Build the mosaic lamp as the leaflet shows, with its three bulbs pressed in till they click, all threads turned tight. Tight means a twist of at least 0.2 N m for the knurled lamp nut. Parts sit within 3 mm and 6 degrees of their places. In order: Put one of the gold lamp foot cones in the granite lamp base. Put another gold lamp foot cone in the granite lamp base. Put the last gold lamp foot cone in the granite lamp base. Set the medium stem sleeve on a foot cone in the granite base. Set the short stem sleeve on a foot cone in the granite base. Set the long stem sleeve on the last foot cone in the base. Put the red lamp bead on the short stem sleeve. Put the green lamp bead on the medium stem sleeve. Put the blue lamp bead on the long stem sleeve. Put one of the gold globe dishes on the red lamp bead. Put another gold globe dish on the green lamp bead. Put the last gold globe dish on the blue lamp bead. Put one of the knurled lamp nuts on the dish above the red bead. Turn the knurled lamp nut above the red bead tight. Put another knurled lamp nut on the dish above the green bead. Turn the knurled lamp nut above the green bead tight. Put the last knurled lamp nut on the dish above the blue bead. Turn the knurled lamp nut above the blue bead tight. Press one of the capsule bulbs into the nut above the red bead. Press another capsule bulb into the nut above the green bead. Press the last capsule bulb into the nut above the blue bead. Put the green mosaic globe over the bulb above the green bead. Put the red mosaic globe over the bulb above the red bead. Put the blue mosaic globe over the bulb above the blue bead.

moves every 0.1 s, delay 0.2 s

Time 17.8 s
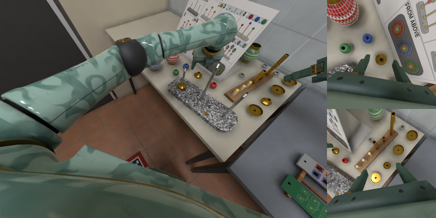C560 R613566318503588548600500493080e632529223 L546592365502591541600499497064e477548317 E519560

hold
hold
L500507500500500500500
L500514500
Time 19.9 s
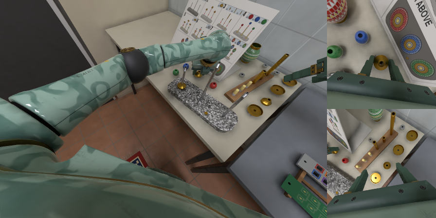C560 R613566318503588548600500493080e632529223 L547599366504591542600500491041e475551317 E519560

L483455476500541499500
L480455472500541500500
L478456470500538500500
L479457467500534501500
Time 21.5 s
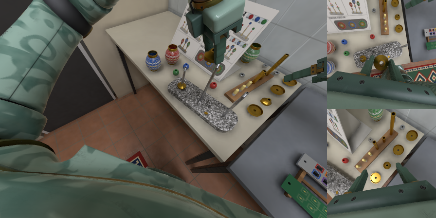C560 R613566318503588548600500493080e633529223 L533546317540591511526500404041e447526327 E519560

L516502503
L519504504
L516505503
L509507501500501499500
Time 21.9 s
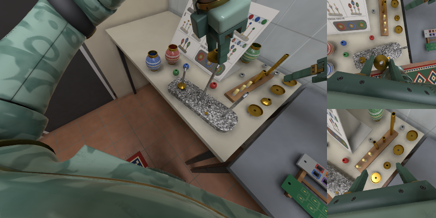C560 R613566318503588548600500493080e632529223 L538546318540591511526500403041e451527326 E519560

L503508500
L500509500
L500509500
L500505499
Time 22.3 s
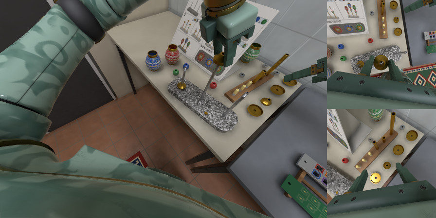C560 R613566318503588548600500493080e633529223 L541550319541591510525500403041e453530326 E519560

hold
hold
hold
L499509500501499496500
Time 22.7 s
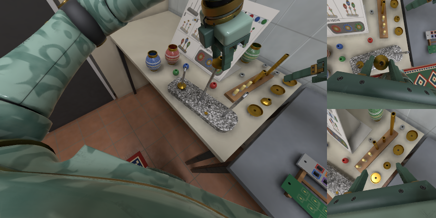C560 R613566318503588548600500493080e633529223 L541552319541591511525500403041e453531326 E519560

L499518500502499492500
L499524500504500486500
L499525500506500481500
L499527500506500479500
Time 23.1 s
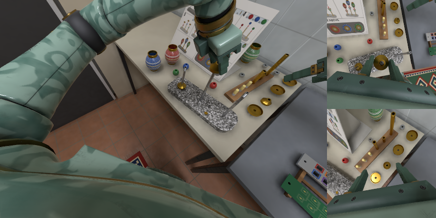C560 R613566318503588548600500493080e632529223 L541559319551585513526500403041e449542327 E519560

L499528500505500480500
L499534500504499487500e480554481
L499541500502499495500e487543481
L499545500
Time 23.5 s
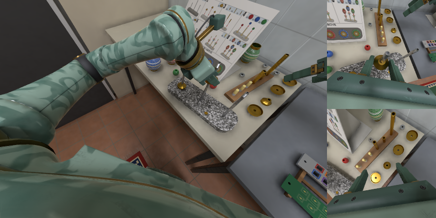C560 R613566318503588548600500493080e633529223 L542571319571567519526500403041e438566321 E519560

L499544500
L499540500
L499534500
L499525500
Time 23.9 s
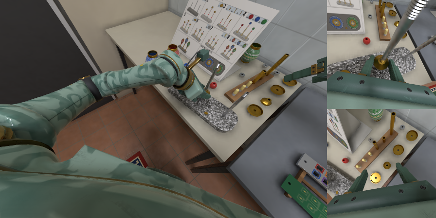C560 R613566318503588548600500493080e633529223 L542590319572567519525500403041e434579314 E519560

L499516499
L499507499
hold
hold
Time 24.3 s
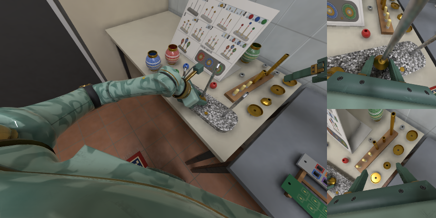C560 R613566318503588548600500493080e633529223 L542597319573566519526500403040e432582311 E519560

L499503500499500501513
hold
hold
hold
hold
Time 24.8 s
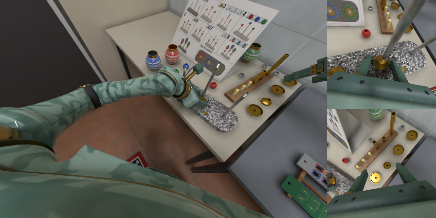C560 R613566318503588548600500493080e633529223 L542597320572566519526500403053e432582311 E519560

hold
E492491
E469467
E439436
E415411
E409405
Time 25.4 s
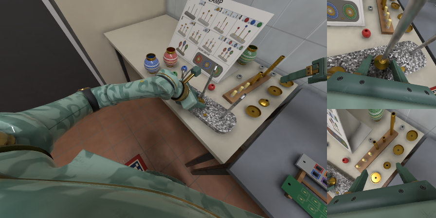C556 R607567324500588548600500500080e633531230 L536598321571566524532500405053e427583306 E515556

E425422
hold
hold
hold
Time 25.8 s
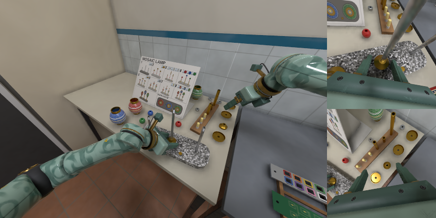C535 R569574351483588545594500534080e626538272 L503606324558566547562500422053e407591272 E495535

hold
hold
hold
hold
R501509502502500501484 L495495494
